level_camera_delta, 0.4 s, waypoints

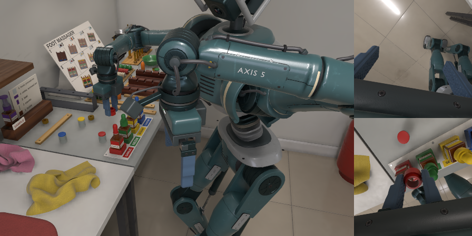R -237 597 994, 0 100 0, 49 0 87, 29. L 5 380 458, 0 100 0, -25 0 97, 110. Base. Camera 753, 0 53 85, 100 -1 0

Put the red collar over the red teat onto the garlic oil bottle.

R518506452499444499495 B500500500
